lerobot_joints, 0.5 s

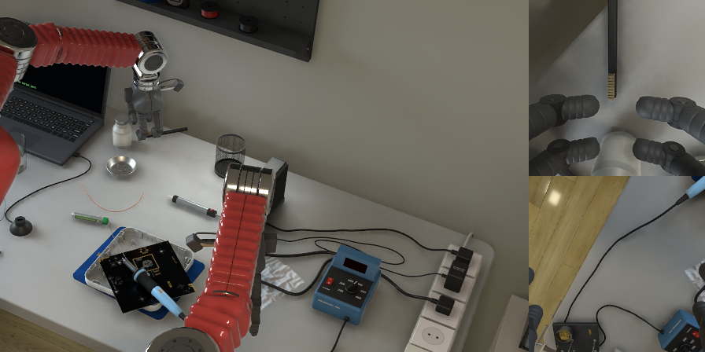R joints 113 5 -86 79 99 -96 -15, 540 63 236, 0 0 -100, 0 100 0, 126, tips 18 -74 147, 18 74 147, -18 74 147, -18 -74 147. L joints -49 95 40 66 94 -70 85, 403 767 35, -3 12 -99, 25 -96 -12, 25, tips 18 21 131, 18 -20 131, -18 -20 131, -18 20 131. Torso joints 236. Camera 360 -904 1351, 15 74 -65, 99 -13 9
{"right_j1.pos": 113.3, "right_j2.pos": 4.9, "right_j3.pos": -86.3, "right_j4.pos": 79.4, "right_j5.pos": 99.1, "right_j6.pos": -96.3, "right_j7.pos": -14.7, "right_grip.pos": 100, "right_thumb_x.pos": 18.4, "right_thumb_y.pos": -73.8, "right_thumb_z.pos": 146.7, "right_index_x.pos": 18.4, "right_index_y.pos": 73.6, "right_index_z.pos": 146.7, "right_middle_x.pos": -18.4, "right_middle_y.pos": 73.6, "right_middle_z.pos": 146.7, "right_ring_x.pos": -18.4, "right_ring_y.pos": -73.6, "right_ring_z.pos": 146.7, "left_j1.pos": -48.6, "left_j2.pos": 94.8, "left_j3.pos": 39.8, "left_j4.pos": 65.9, "left_j5.pos": 94.1, "left_j6.pos": -70.0, "left_j7.pos": 85.0, "left_grip.pos": 20, "left_thumb_x.pos": 18.4, "left_thumb_y.pos": 20.5, "left_thumb_z.pos": 130.5, "left_index_x.pos": 18.4, "left_index_y.pos": -20.4, "left_index_z.pos": 130.6, "left_middle_x.pos": -18.4, "left_middle_y.pos": -20.4, "left_middle_z.pos": 130.6, "left_ring_x.pos": -18.4, "left_ring_y.pos": 20.5, "left_ring_z.pos": 130.6, "t1.pos": 236.1}

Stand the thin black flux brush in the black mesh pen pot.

{"right_j1.pos": 113.3, "right_j2.pos": 5.0, "right_j3.pos": -86.3, "right_j4.pos": 79.4, "right_j5.pos": 99.1, "right_j6.pos": -96.3, "right_j7.pos": -14.7, "right_grip.pos": 100, "right_thumb_x.pos": 18.4, "right_thumb_y.pos": -73.8, "right_thumb_z.pos": 146.7, "right_index_x.pos": 18.4, "right_index_y.pos": 73.6, "right_index_z.pos": 146.7, "right_middle_x.pos": -18.4, "right_middle_y.pos": 73.6, "right_middle_z.pos": 146.7, "right_ring_x.pos": -18.4, "right_ring_y.pos": -73.6, "right_ring_z.pos": 146.7, "left_j1.pos": -52.5, "left_j2.pos": 96.9, "left_j3.pos": 37.9, "left_j4.pos": 63.2, "left_j5.pos": 98.5, "left_j6.pos": -65.7, "left_j7.pos": 83.7, "left_grip.pos": 16, "left_thumb_x.pos": 18.4, "left_thumb_y.pos": 17.5, "left_thumb_z.pos": 130.0, "left_index_x.pos": 18.4, "left_index_y.pos": -18.5, "left_index_z.pos": 130.1, "left_middle_x.pos": -18.4, "left_middle_y.pos": -18.5, "left_middle_z.pos": 130.1, "left_ring_x.pos": -18.4, "left_ring_y.pos": 18.5, "left_ring_z.pos": 130.1, "t1.pos": 236.1}
